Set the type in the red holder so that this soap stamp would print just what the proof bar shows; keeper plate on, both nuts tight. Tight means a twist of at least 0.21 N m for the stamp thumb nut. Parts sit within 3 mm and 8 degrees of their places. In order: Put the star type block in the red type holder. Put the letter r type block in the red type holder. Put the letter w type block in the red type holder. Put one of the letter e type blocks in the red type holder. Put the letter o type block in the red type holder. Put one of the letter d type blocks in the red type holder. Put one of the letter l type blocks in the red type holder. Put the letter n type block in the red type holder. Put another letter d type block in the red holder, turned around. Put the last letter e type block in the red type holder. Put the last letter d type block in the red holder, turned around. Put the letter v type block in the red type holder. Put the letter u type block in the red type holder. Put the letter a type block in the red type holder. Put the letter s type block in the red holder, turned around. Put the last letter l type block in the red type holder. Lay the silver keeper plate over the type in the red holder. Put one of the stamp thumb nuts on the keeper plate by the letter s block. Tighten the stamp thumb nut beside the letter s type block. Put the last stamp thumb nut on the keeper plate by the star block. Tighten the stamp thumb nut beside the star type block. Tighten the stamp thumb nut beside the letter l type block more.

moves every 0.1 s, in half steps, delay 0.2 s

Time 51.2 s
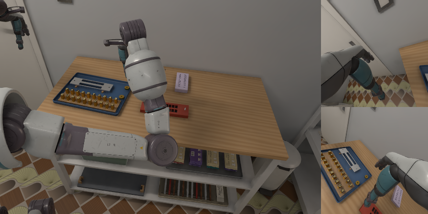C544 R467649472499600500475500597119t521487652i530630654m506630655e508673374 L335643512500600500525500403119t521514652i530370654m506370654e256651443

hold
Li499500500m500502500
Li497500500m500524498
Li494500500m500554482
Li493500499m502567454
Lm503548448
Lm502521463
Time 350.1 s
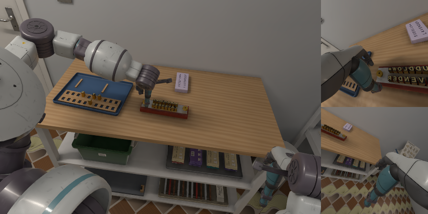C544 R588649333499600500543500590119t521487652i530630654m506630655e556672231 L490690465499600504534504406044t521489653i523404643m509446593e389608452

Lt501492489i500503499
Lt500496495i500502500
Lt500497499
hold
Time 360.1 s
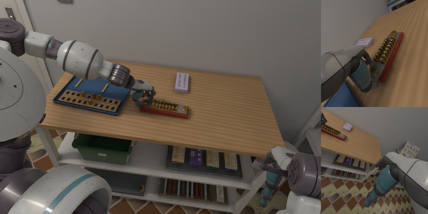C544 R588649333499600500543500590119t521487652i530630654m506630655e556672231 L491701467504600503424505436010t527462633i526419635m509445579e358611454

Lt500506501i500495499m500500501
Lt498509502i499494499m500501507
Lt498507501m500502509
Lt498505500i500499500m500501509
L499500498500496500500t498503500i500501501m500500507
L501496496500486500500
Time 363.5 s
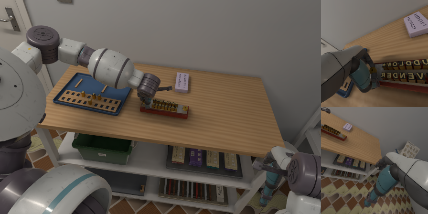C544 R588649333499600500543500590119t521487652i530630654m506630655e556672231 L491701466499600504534504406008t525463632i527422635m509447589e391615452

L499498498500510500500i503517493m500500496
L499498498500520500500t502485493m500500496
L499498498502528499500
L499500498502532499500i503517492m500500496
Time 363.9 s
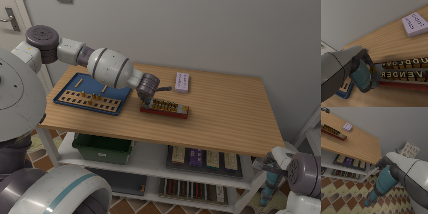C544 R588649333499600500543500590119t521487652i530630654m506630655e556672231 L491701466499600504529504404008t525462633i526422635m509446584e390615452

L499500498499532498500
L499498498499528498500e467488503
L501498497499518498500m500498499
L501498497500508500500
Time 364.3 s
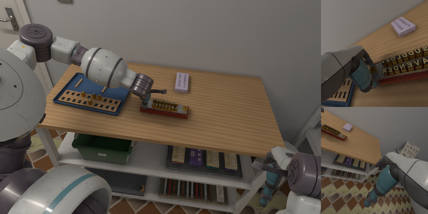C544 R588649333499600500543500590119t521487652i530630654m506630655e556672231 L491701466499600504508504400007t527461632i526422635m509446580e384614453

L501500497
hold
L501500497499504498500
L501500497499512498500
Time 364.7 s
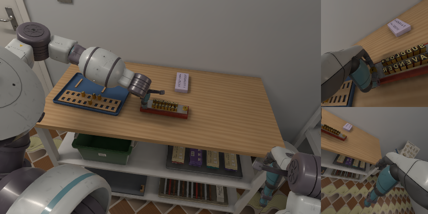C544 R588649333499600500543500590119t521487652i530630654m506630655e556672231 L491701466500600504503504400008t527461632i526422635m509444579e382613453

L501498497500522500500
L501498497500532500500
L501498497500538500500t498486494i503517491e463494503
L499498498500538500500
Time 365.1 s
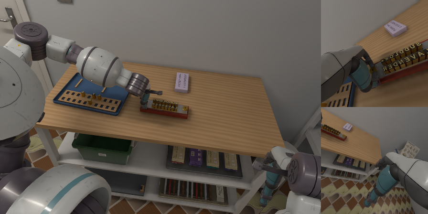C544 R588649333499600500543500590119t521487652i530630654m506630655e556672231 L491701466500600504494504400008t527461632i526422635m509444579e380613454

L499498496499534498500
L501498496499522498500
hold
hold
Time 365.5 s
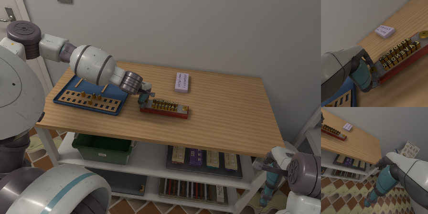C544 R588649333499600500543500590119t521487652i530630654m506630655e556672231 L491701467501600504471504404008t527461632i526421635m509444579e373612454

hold
hold
L501498496500512500500e487494500
L501498496500520500500
L499498496500518500500
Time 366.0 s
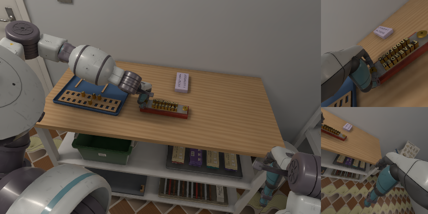C544 R588649333499600500543500590119t521487652i530630654m506630655e556672231 L491701467501600504469504405008t527461632i526421635m509444579e372612454

Lt497487494i504518490
hold
hold
L501498496499512498500
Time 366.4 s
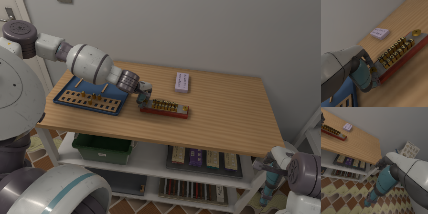C544 R588649333499600500543500590119t521487652i530630654m506630655e556672231 L491701467501600504461504408008t527461632i526421635m509444579e369612454

L501498496499520498500e483498500
L501498496500516500500
L501498496500508500500
hold
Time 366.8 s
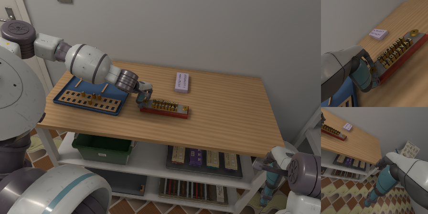C544 R588649333499600500543500590119t521487652i530630654m506630655e556672231 L491701467502600504456504410008t527461632i527421635m509444579e367612454

hold
L499498498500500500500
hold
hold
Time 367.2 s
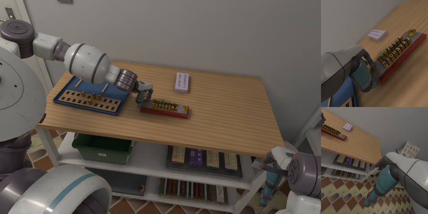C544 R588649333499600500543500590119t521487652i530630654m506630655e556672231 L491701467502600504454504411008t527461632i527421635m509444579e367612454

hold
L500500500500500500500
hold
hold
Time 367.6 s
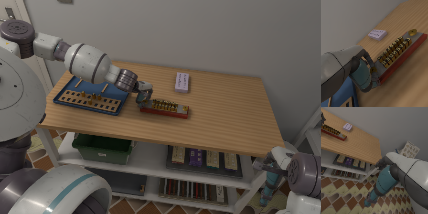C544 R588649333499600500543500590119t521487652i530630654m506630655e556672231 L491701467502600504455504411008t527461632i527421635m509444579e367612454

hold
Lt497487495i502517491
Lt498494498i501509496
Lt500501500i501500500
hold
Li501499500
Lt499500500
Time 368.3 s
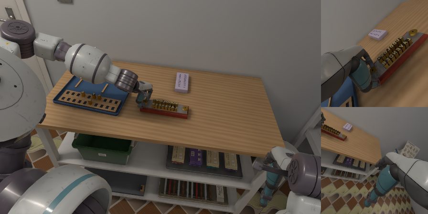C544 R588649333499600500543500590119t521487652i530630654m506630655e556672231 L491701467502600504455504411010t527463632i526421635m509444579e367612454

Lt500501500i500499500
Lt499505500i499495499m500500501
Lt498508501i498493499m500501507
Lm500500507
Lt498502500i499498500m500500507
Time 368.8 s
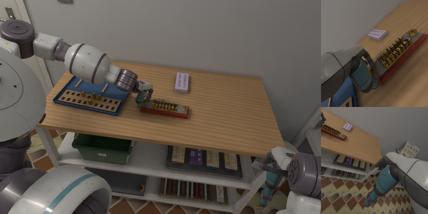C544 R588649333499600500543500590119t521487652i530630654m506630655e556672231 L491701467502600504455504411014t527465632i527418636m509444579e367612454

L499494498500502500500t499500500m500500507
L501488496500504500500t499499500m500501506
L501480496502506499500i500501500
L501474497m500500502
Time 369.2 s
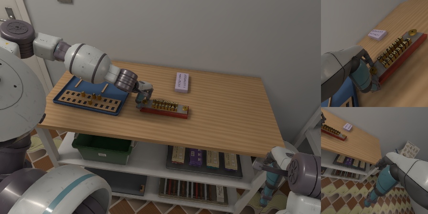C544 R588649333499600500543500590119t521487652i530630654m506630655e556672231 L491701467502600503454504411021t525471633i525413635m509445588e367612454

L508468499500498500500
L516464498498494501500e516480497
L536470494500488500500e543478495
L556480491500478500500e578486494
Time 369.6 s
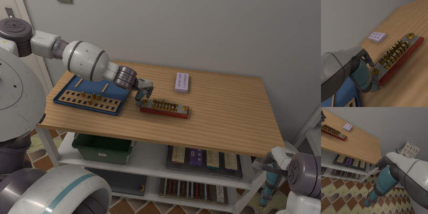C544 R588649333499600500543500590119t521487652i530630654m506630655e556672231 L491696466502600504453505412020t524470633i525414635m509445592e366610454

L572492487500470500500e603498491
L576496488500466500500e610500487
L572498487501464502500
L568498489501464502500
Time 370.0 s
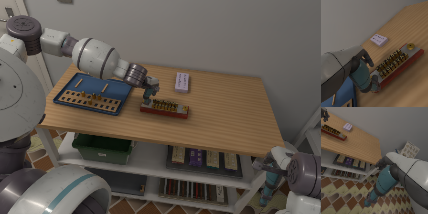C544 R588649333500600500543500590119t521487652i530630654m506630655e556672231 L501691465502600504465504406020t524470633i525414635m509445593e379607453

L566502487501464502500
L566500489502464499500e600512471
L568500489502464499500e598508465
L568504489503464501500e604514459
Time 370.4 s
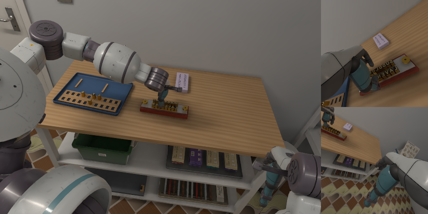C544 R588649333499600500543500590119t521487652i530630654m506630655e556672231 L515691462500600503490503401020t524470633i525414635m509445593e400609449

L570506488501466502500e603522455
L574510487501466502500e607538449
L573516489502470499500e592558453
L564528488502476499500e576580458
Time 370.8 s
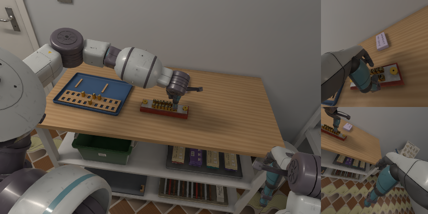C544 R588649333499600500543500590119t521487652i530630654m506630655e556672231 L529692460499600503516503401020t524470633i525414635m509445593e421612441

L540532494502484499500e549576472
L518530498e521554486
L505518502e501528497
L500508500e500514500
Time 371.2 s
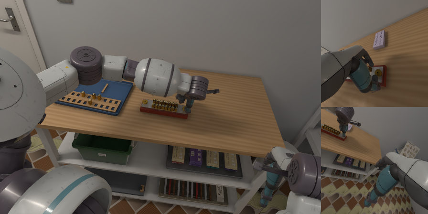C544 R588649333499600500543500590119t521487652i530630654m506630655e556672231 L541696457498600503533503406020t524470633i525414635m509445593e437626432

hold
hold
hold
L502504499
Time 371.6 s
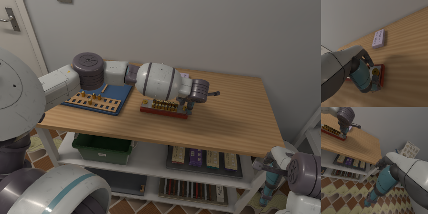C544 R588649333499600500543500590119t521487652i530630654m506630655e556672231 L542698457499600504534504406020t524470633i525414635m509445593e437630432

L503506497
L507508495e507516495
L506508498e503524497
L504512499e499526498
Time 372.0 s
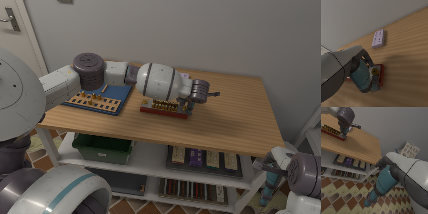C544 R588649333499600500543500590119t521487652i530630654m506630655e556672231 L542699457499600504533504406020t524470633i525414635m509445593e438630431

L501510502e500518500
L500510500
L500508500
L500500500
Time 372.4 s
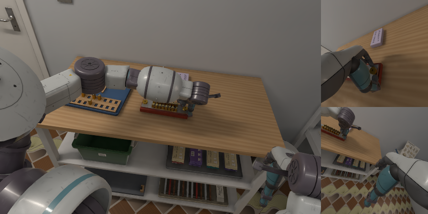C544 R588649333499600500543500590119t521487652i530630654m506630655e556672231 L543701457499600504533504406020t524470633i525414635m509445593e438634431

hold
hold
hold
hold
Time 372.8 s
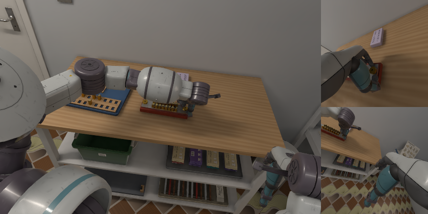C544 R588649333499600500543500590119t521487652i530630654m506630655e556672231 L543701457499600504533504406020t524470633i525414635m509445593e438635431

hold
Lt500498500i500502500
Lt500495500i500505500
hold
Li501505500
Li500499500
Lt500499500i500499500
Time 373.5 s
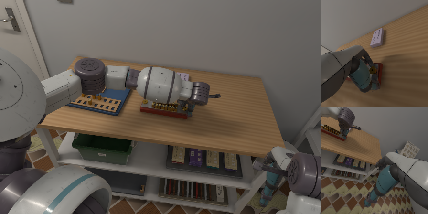C544 R588649333499600500543500590119t521487652i530630654m506630655e556672231 L543701457499600504534504406015t524466633i526417635m509445593e438635431

Lt500498500
Lt500497500
Lt500497500
Lt500499500
Lt500497498i500505498m500500499
Lt501491496i502512496m500501496
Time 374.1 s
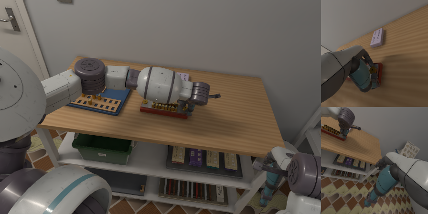C544 R588649333499600500543500590119t521487652i530630654m506630655e556672231 L543701457499600504533504406011t524463633i526417635m509445593e438635431

Lt502485493i503517493
Lm500500496
L499498498t501485494m500500496
Lt501487495i502512495m500500496
Lt500491497i501509497m500500496
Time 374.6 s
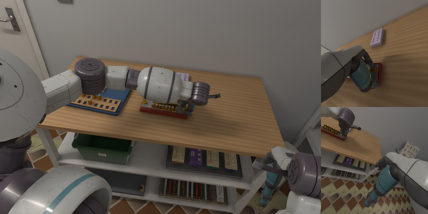C544 R588649333499600500543500590119t521487652i530630654m506630655e556672231 L543701457499600504534504406008t525461632i526420634m509446588e438635431

Lt501489496i502511496m500500496
L499498498500504500500t501487494i503513494m500500496
L499500498500512500500t501485493i503515493m500500496
L497500499500522500500i502516493m500499497
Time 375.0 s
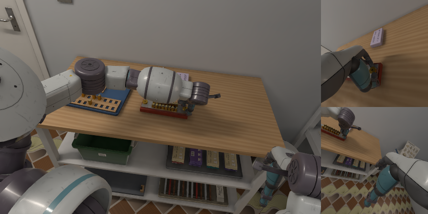C544 R588649333499600500543500590119t521487652i530630654m506630655e556672231 L543701457499600504533504406008t525461633i526420635m509446583e438635431

L497498499500528500500t501484493i502517493
L497498499500532500500m500499499e464510523
L497498499500532500500e457520524
L496500499499534498500
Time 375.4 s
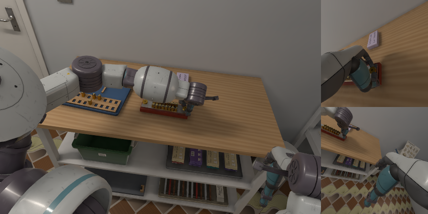C544 R588649333499600500543500590119t521487652i530630654m506630655e556672231 L543701457499600504519504402008t525461632i526420635m509445579e435634434

L496498499499534498500
L496498499499532498500
L496498499499530498500
L496498499499524498500
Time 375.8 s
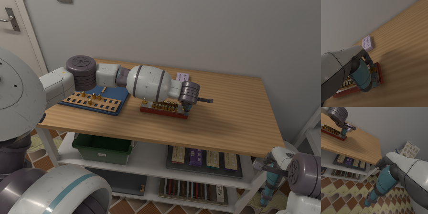C544 R588649333499600500543500590119t521487652i530630654m506630655e556672231 L543701457499600504496504400008t526461632i526420635m509445579e428637438

L497498499499514498500
hold
hold
L498498501500512500500e484492508
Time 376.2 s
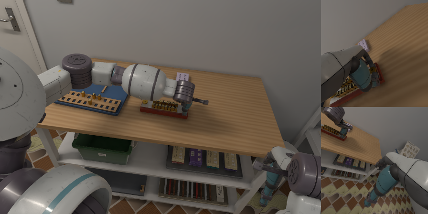C544 R588649333499600500543500590119t521487652i530630654m506630655e556672231 L543701457501600504482504402007t526460632i526420635m509445579e423637441

L498498501500524500500
L496498501499532498500
L496498501499536498500
L496498501499538498500e462496520
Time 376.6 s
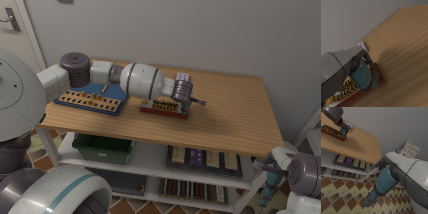C544 R588649333499600500543500590119t521487652i530630654m506630655e556672231 L544701457501600504472504404007t526460632i526420635m509445579e421636442

L498498501499534498500
L498498501499522498500
hold
hold
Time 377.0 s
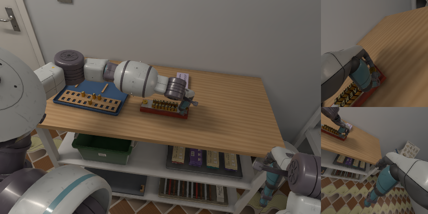C544 R588649333499600500543500590119t521487652i530630654m506630655e556672231 L543701457502600504451505413007t527460632i526420635m509445579e414635445

L496498501499512498500t498485493i503517491
L496498501500522500500
L496498501500530500500
L496498501499530498500e474496511
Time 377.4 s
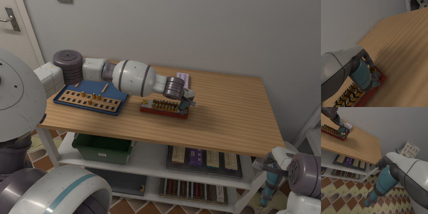C544 R588649333499600500543500590119t521487652i530630654m506630655e556672231 L543701457502600504445505416007t527460632i526420635m509445579e413636446

L496498501499520498500
hold
hold
L497498499499510498500
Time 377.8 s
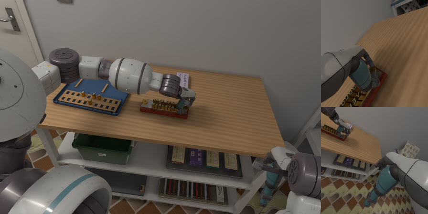C544 R588649333499600500543500590119t521487652i530630654m506630655e556672231 L543701457503600504433505426007t526460632i526420635m509445579e408635448

L497498499499516498500
L497498499500520500500
L497498499500520500500
L499496498500516500500
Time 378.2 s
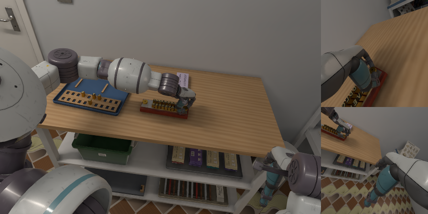C544 R588649333499600500543500590119t521487652i530630654m506630655e556672231 L543701457503600503429505430007t526460632i526420635m509445579e407636448

hold
hold
L497498499499502498500
Lt497485494
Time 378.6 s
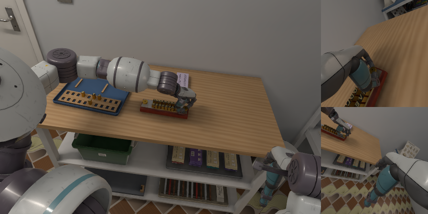C544 R588649333499600500543500590119t521487652i530630654m506630655e556672231 L543701457503600503423504436007t526460632i526420635m509445579e406636449

Lt498489496i503513494
Lt499496498i501505498
L499498498t501500500i500501500
Lt500501500i499500500
Lt500501500
Lt499501499i500500499
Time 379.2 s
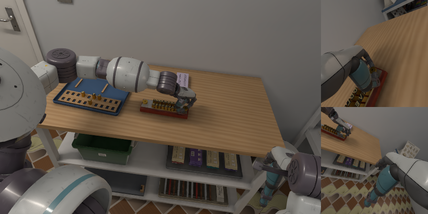C544 R588649333499600500543500590119t521487652i530630654m506630655e556672231 L543701457503600503423505436009t527461633i526419636m509445579e405636449

Lt500503500i500498499
Lt499508501i500494499m500501504
Lt498511501i499490499m500501508
Lt498509501m500502509
Lt498506500i499497500m500500508
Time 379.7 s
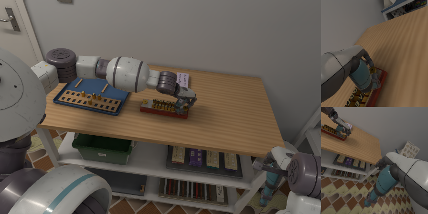C544 R588649333499600500543500590119t521487652i530630654m506630655e556672231 L543701457504600503423505437017t526467633i526414635m509445581e405636449

Lm500500506
L500498500m500499504
L500492500
L500486500
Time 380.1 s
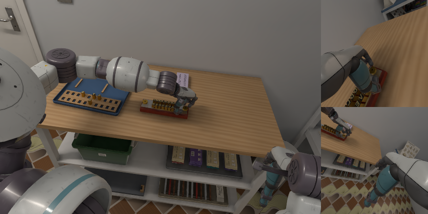C544 R588649333499600500543500590119t521487652i530630654m506630655e556672231 L543701457504600503423505437026t524474633i525409635m509446591e405636449

L500478500m500500501
L500470500
L500460500e498472501
L499450498500496500500e500466500
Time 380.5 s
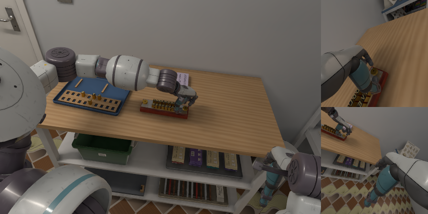C544 R588649333499600500543500590119t521487652i530630654m506630655e556672231 L543698457504600503423505437027t524475633i525409635m509446593e405635449

L499430496500488500500e504456499
L499416490498480501500e513452495
L498408475498472501500e518442491
L494410458501468502500
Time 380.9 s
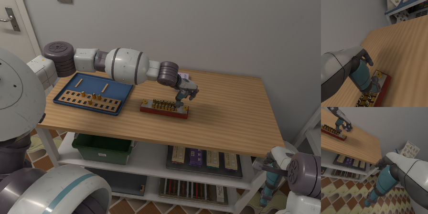C544 R588649333499600500543500590119t521487652i530630654m506630655e556672231 L543686457504600503426505433027t524475633i525409635m509446593e405629449

L489420440501464502500
L488432430501464502500
L489450427501470502500e534458482
L489464438501478502500e528466484
